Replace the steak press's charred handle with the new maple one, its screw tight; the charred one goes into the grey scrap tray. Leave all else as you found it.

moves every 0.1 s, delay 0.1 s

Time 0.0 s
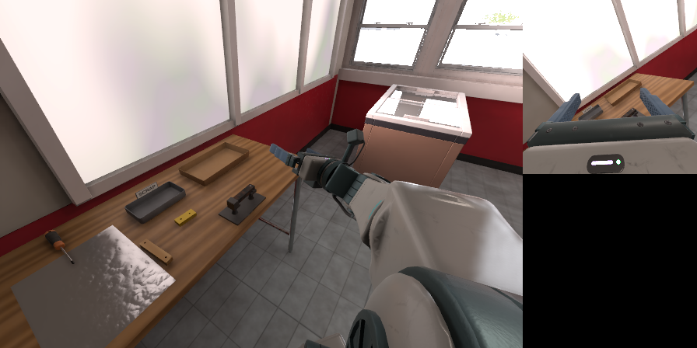C535 R519567376450508587583535544110e520526250

hold
R500498500
R500492500e500492500
R500484500e500483501
R500478500e500478500
R500474500e500479498
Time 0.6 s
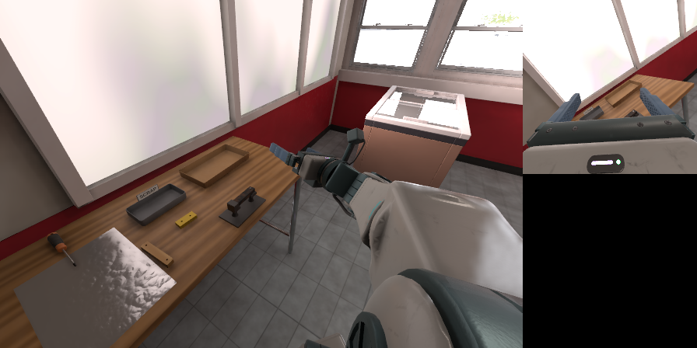C535 R519567376450508587583534544110e520527250

R500474500e499479497
R500478500e500479499
R500479500e500479500
R500479500e500479500
R500479500e500479500
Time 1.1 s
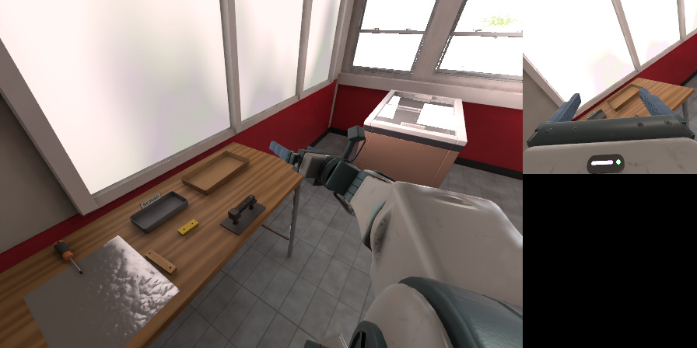C535 R519565376451508587583535544110e520527249

R500480500e500479501
R500483500e500479502
R500489500e501481504
hold
hold
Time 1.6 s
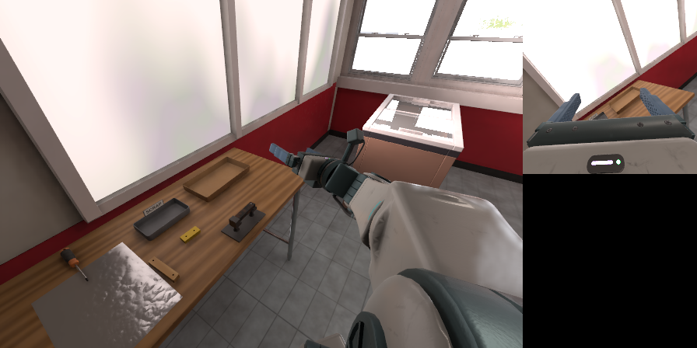C535 R519567376450508587583534544110e520526250

hold
hold
hold
B500500501
R500499500 B500500508
B500500520
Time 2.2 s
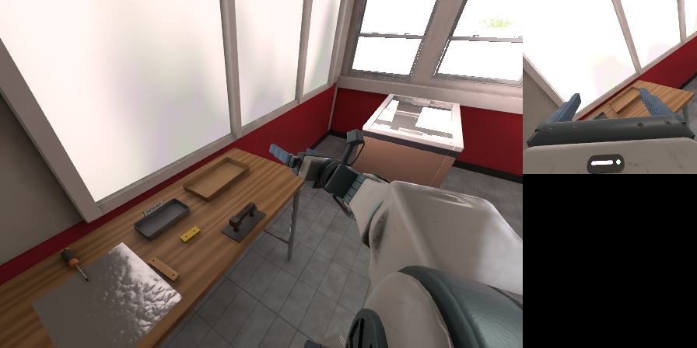C535 R519567376450508587583535544110e520526250

B500500534
B500500546
R499500500 B500500555
B500500563
B500500570
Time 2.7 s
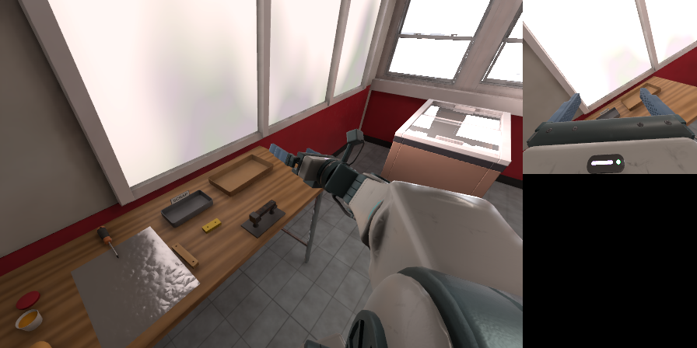C535 R519567376450508587583535544110e520526250

B500500575
B500500578
B500500578
B500500577
B500500573
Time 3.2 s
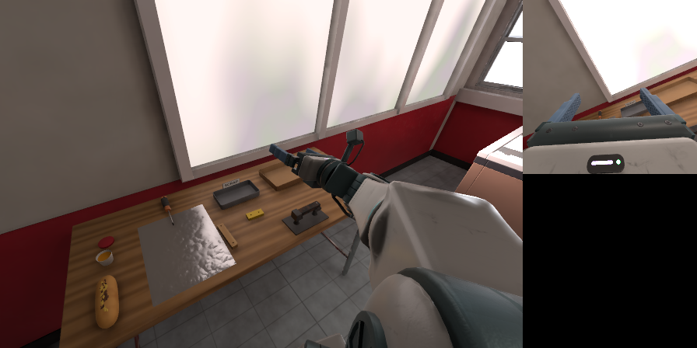C535 R519567376450508587583535544110e520526250

B500500567
B500500559
B500500550
B500500540
B500500528
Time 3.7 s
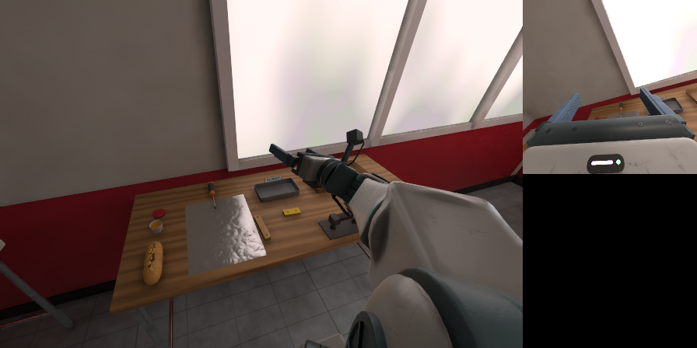C535 R519567376451508587583534544110e520526250

B500500515
R501500500 B503500504
B514500499
B529500499
B543500499
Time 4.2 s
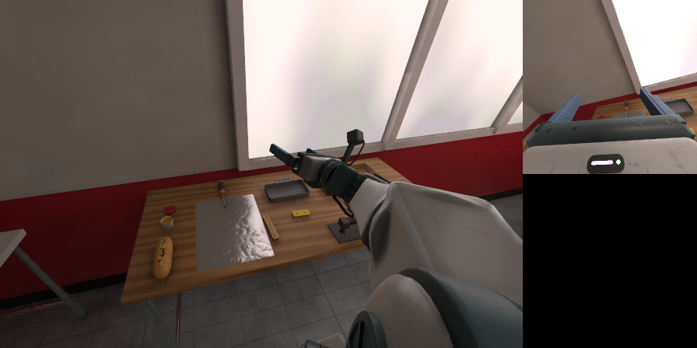C535 R519567376451507587583534544110e520526250

B552500500
R500500501 B556500500
B552500500
B543500500
B530500500
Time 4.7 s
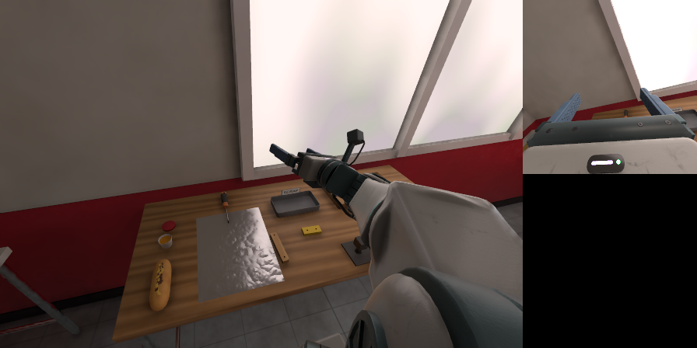C535 R519567376450508587583535544110e521526247

B515500500
hold
hold
hold
hold
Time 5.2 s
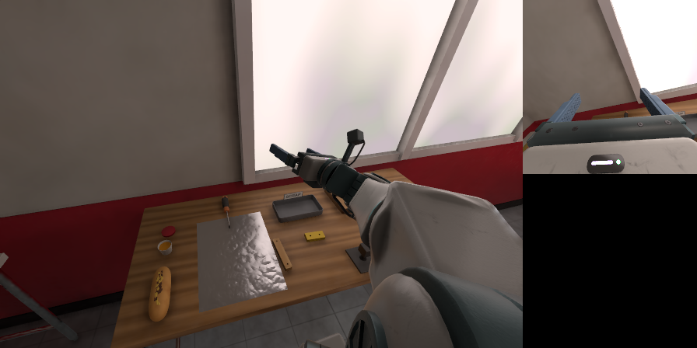C535 R519567376450508587583534544110e520526250

hold
hold
hold
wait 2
R501501502499500500500
R502504505497499499500
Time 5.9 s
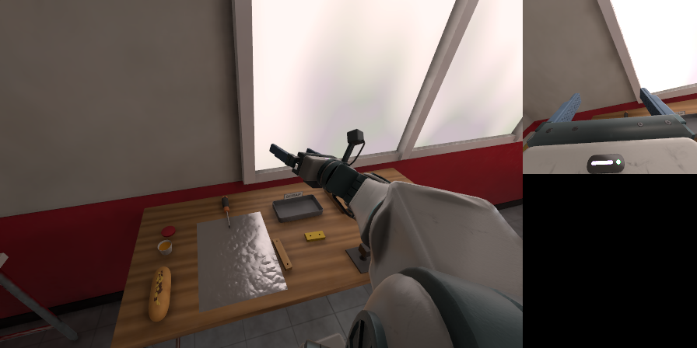C535 R519567376450508587583535544110e520526250

R505507509495498499500
R508511513493497498500
R511515516490496497500
R515520519487496497500
R520525520485497497500
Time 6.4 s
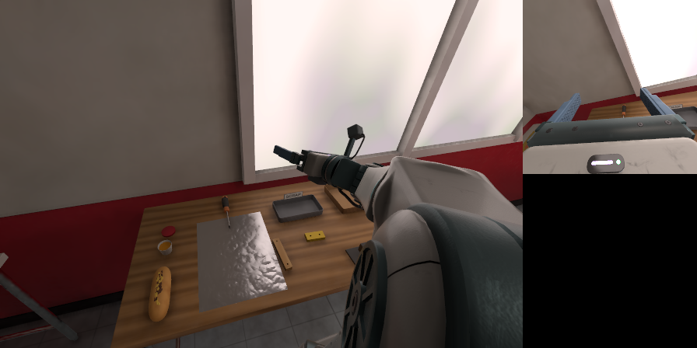C535 R523573382447521582582538544110e524523262

R526531521483498496500
R533536520481498495500
R540541519479499494500
R547546517477500493500
R553549513476502492500e527510547
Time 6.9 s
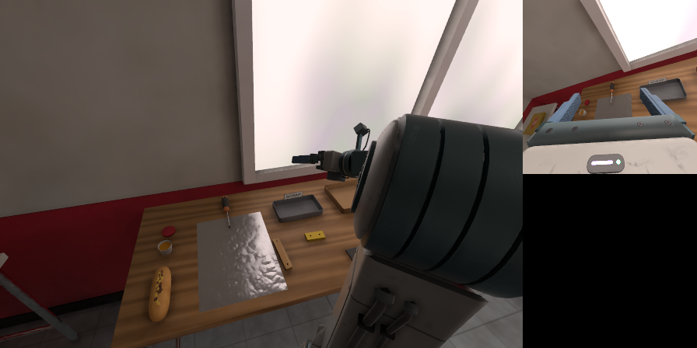C535 R538589392447549569584543534110e532524281

R559552509475504491500e530514544
R565553504475506490500e532517543
R568553500476506489500e532520541
R570551496477507489500e532523538
R570548492478508488500e531525534
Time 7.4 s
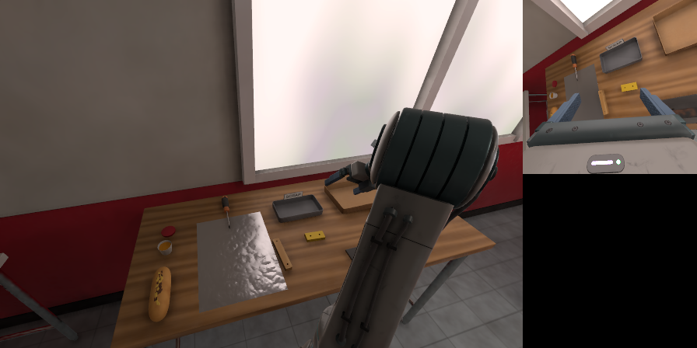C535 R571617396462582543592539508110e548532305

R568545489480509487500e529525529
R565540487482509487500e527526525
R559535486484508488500e524525522
R552530486487507489500e521523518
R544525487489506490500e518520514
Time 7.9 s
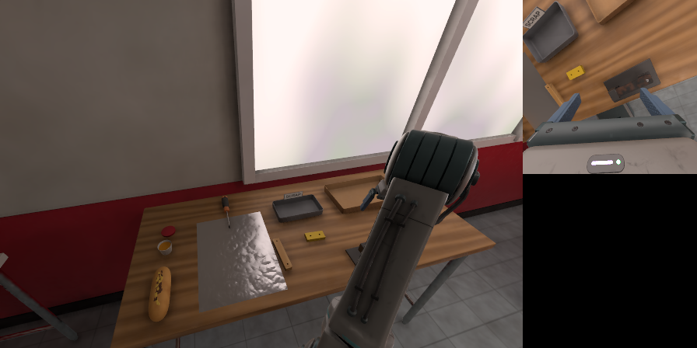C535 R610642390488599512597514480110e566548323

R536519489491505492500e514517511
R526513492494503494500e510512508
R516508494496502496500e506507504
R508503497
R502501499500500499500
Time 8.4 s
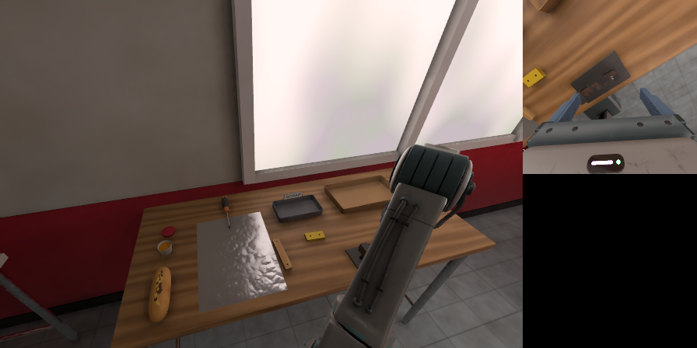C535 R625650385499600500596501472110e572554326

hold
hold
hold
R499517500500500500460
R499533500500500500460
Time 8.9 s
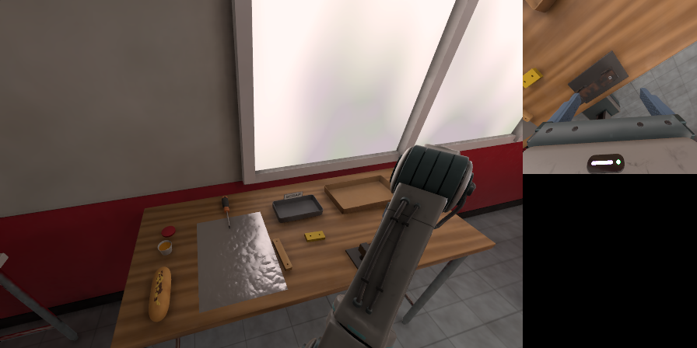C535 R626651385500600500596500472110e572554326

R500541500499500500460
R500536500500500500480
R499522499
R500507499
hold
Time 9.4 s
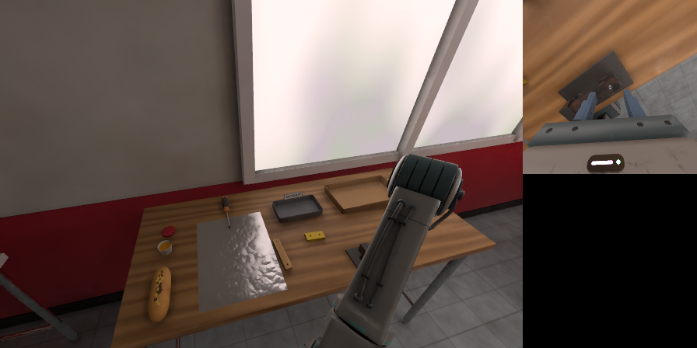C535 R625668385500600500596500472050e575561331

hold
hold
R500500501500500499470
R501501502
R501503503
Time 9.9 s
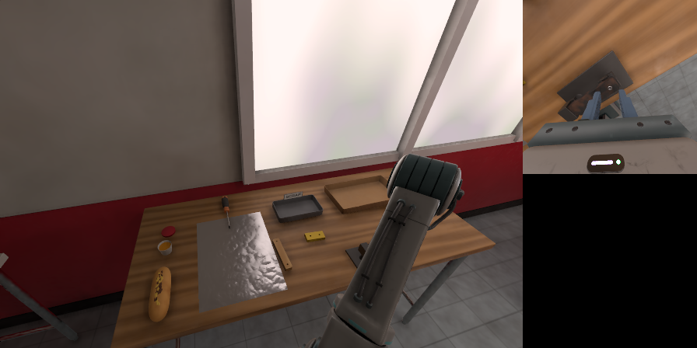C535 R626668385500600500596500472020e575561331

R502503504
R501503504
R501502503
R501502502
R501503501
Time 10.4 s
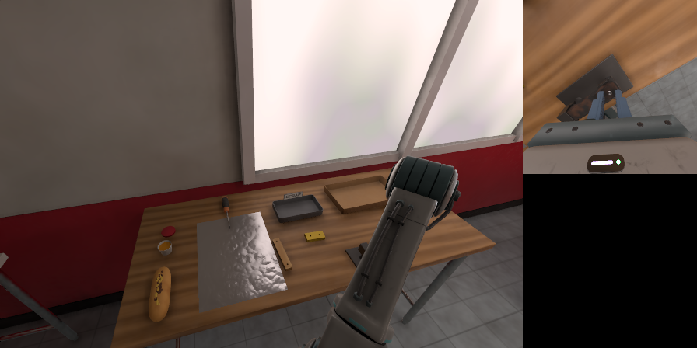C535 R627670387501600500596499472020e575564332

R500504500
R500505500
R500505500
R500504500
R500504500
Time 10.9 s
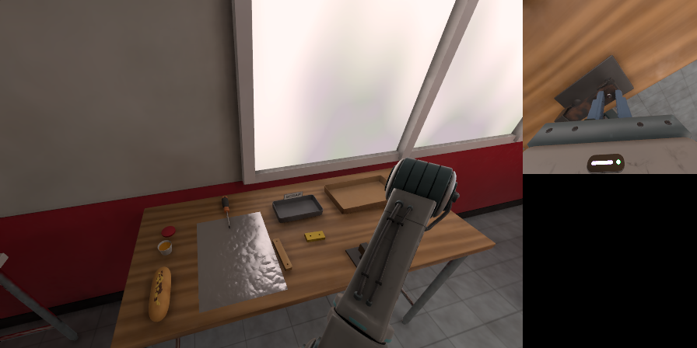C535 R627672387500600500596500472020e576565333

R500500500
hold
hold
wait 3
R499499500
hold
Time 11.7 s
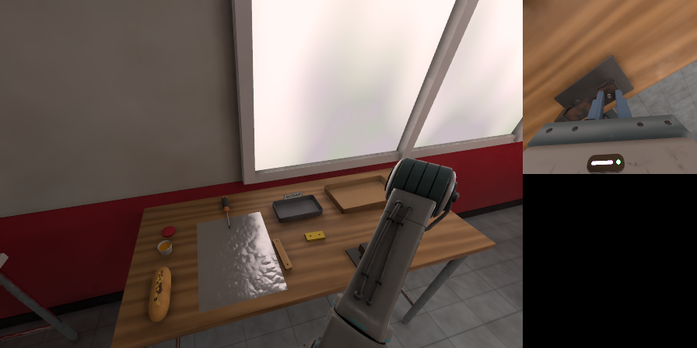C535 R627672387500600500596500472020e576565333

R499499499
hold
hold
hold
R500500501500500500480
hold
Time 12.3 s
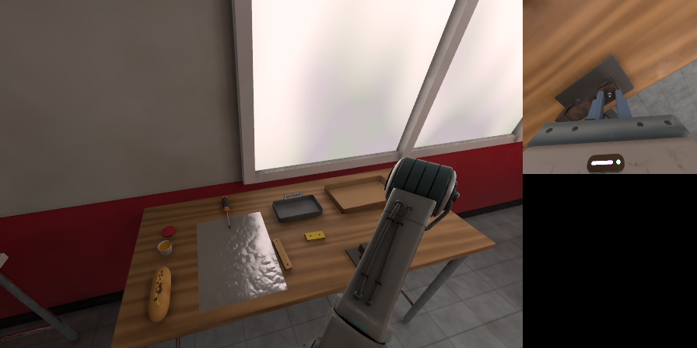C535 R626672387501600500596500472020e576564333

R500500500
hold
R500500500500488501500
R500500500500466501500
R499500500500450501500
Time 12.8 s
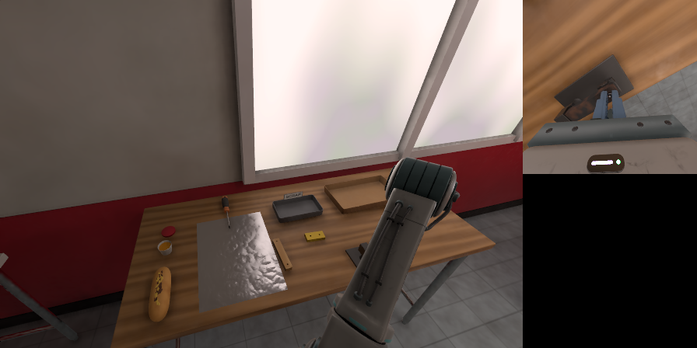C535 R627672387500600500598500479008e576564333

R499500499500444501500e514500488
R499500499500444501500
R499501499500444502500
R499501499500444502500e516504487
R499501499500444502500
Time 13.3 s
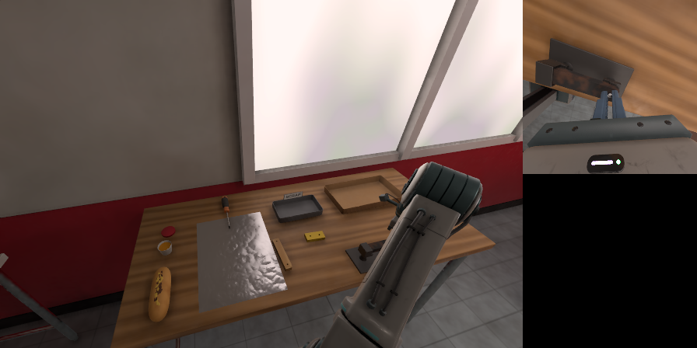C535 R627671387501600500571500571007e582565327

R499501499500444502500
R499501499500444501500
R498501499500444501500e515506488
R498501499499444502500
R498502499499444502500
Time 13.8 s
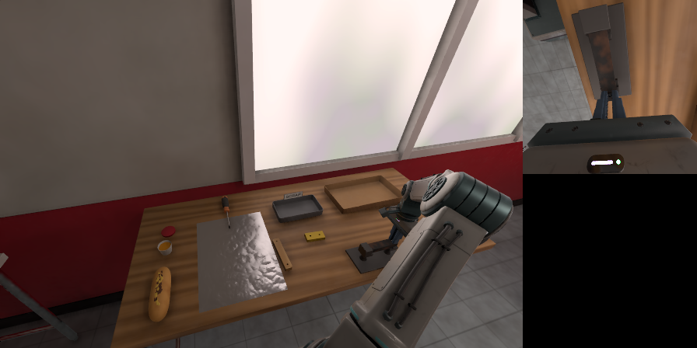C535 R627671387501600500464500593007e591568320

R498502499500444502500
R498502499500444502500e515509488
R498502499500444502500
R498502499500444502500
R498502499500444502500
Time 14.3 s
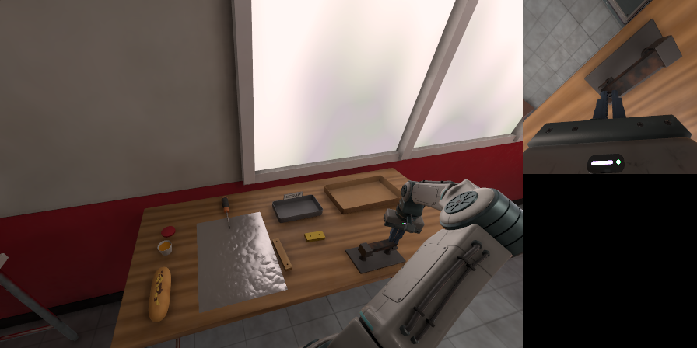C535 R627671387501600500401501516007e598572314

R498502499499444502500e512512491
R498502499500444502500
R497502500500444502500
R497502500500444502500e511513492
R497502500500444502500
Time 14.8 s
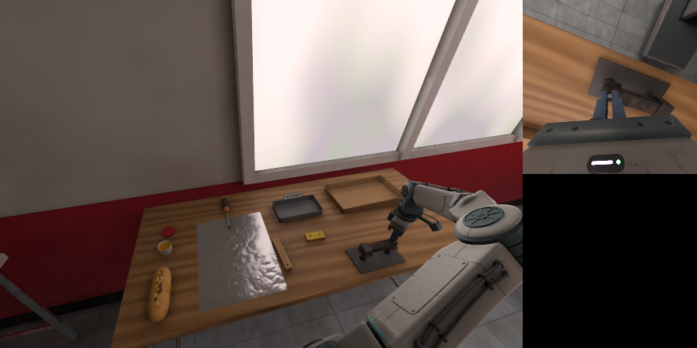C535 R627671387501600500429501429007e603576310

R497502500500444502500
R497502500500444502500e510514493
R497502500500444502500
R497502500500444502500
R497502500500443502500e508514495
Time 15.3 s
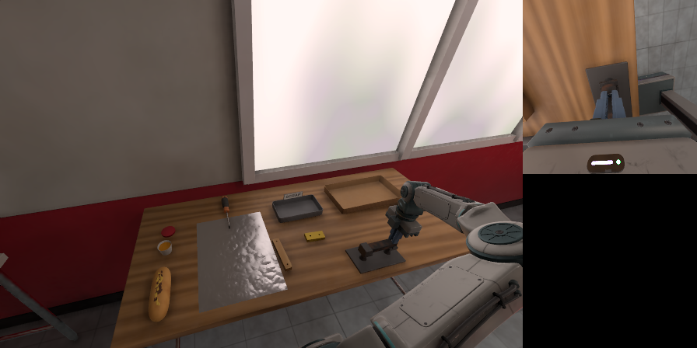C535 R627671387501600500525500403007e607582306

R497502500500456502500
R497502500500479502500
hold
hold
R500500500500500500500
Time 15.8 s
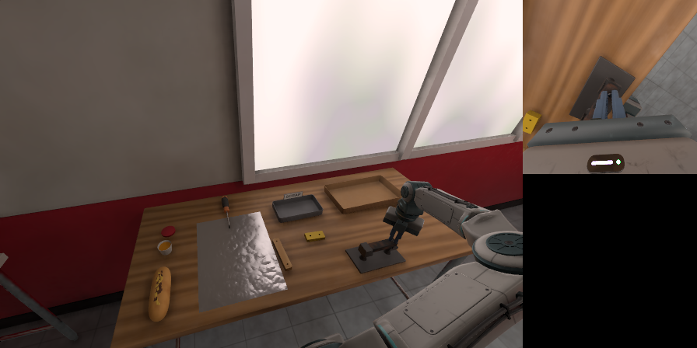C535 R627670387501600500576499435007e610586305

hold
hold
hold
R499500500500500500511
hold
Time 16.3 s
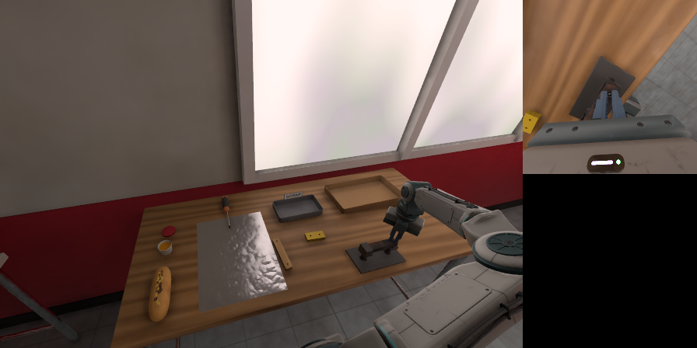C535 R627670386501600500576499436008e610586304

R499500500500502500500
R499501500500519500500
R498502500499541500500
R498501500499553499500e494492506
R499501500500556499500
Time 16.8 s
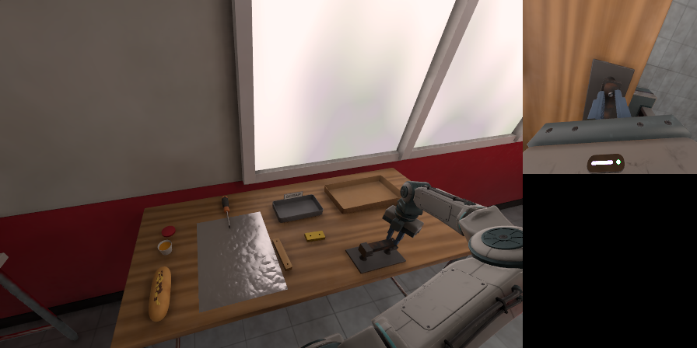C535 R626671387500600500536500407019e608583306

R501501500500556499500
R501501500500556499500
R501501499499556498500e492490507
R501501499499557499500
R502501499500557499500
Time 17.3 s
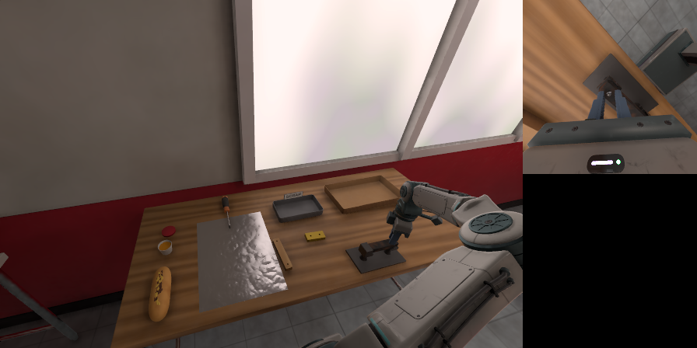C535 R626671387500600500446500416018e604578309

R501501499499556499500
R501501499499556499500e490492509
R500501500499556499500
R501501499500556499500
R500501499500556498500e489491509
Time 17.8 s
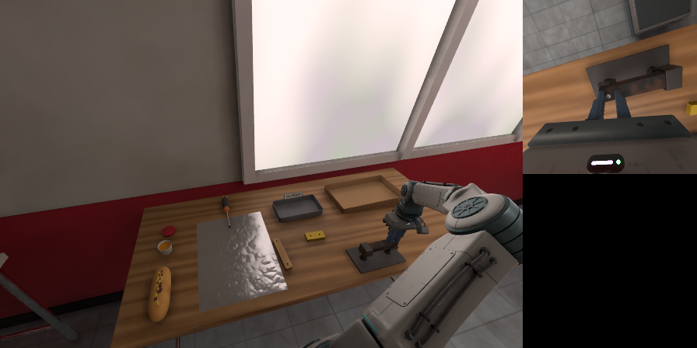C535 R626671387500600500401500516018e597571315

R500501499499556499500
R500501500499556499500
R501501501499556499500
R501501501500556499500e489495510
R501501500500556499500
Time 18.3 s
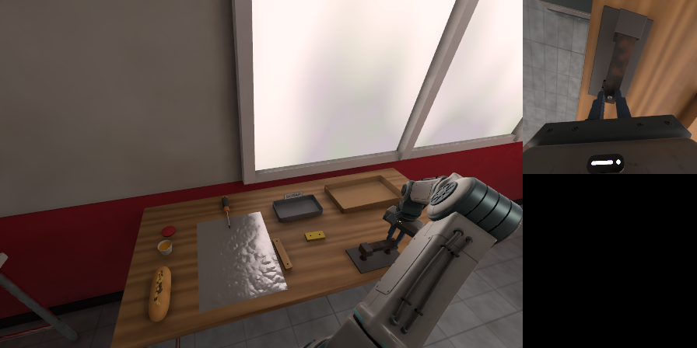C535 R626671387500600500454500589019e592568319

R501501500500556498500
R501501500499556498500e487496511
R500501500499556499500
R501501499500557499500
R501501500500557499500
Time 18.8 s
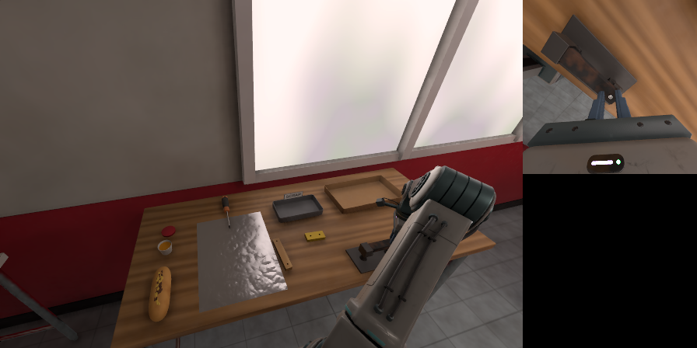C535 R626671387500600500563500578018e583565326

R501501500500556499500e488499511
R501501500499556499500
R500500500499556499500
R499500500500554499500e488500510
R500500500500537499500
